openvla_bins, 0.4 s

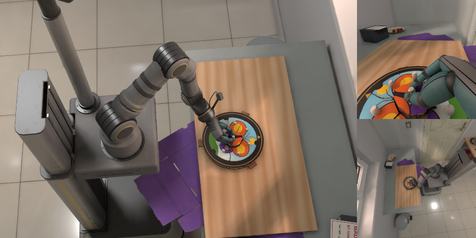R 197 65 1838, 78 30 55, -4 90 -44, 2, tips 13 27 104, 13 48 106, 5 36 60. Base. Camera 2503, -3 -44 -90

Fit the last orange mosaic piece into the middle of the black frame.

128 128 129 128 128 128 1 128 128 128 128 128 128 128 128 128 128 128 128
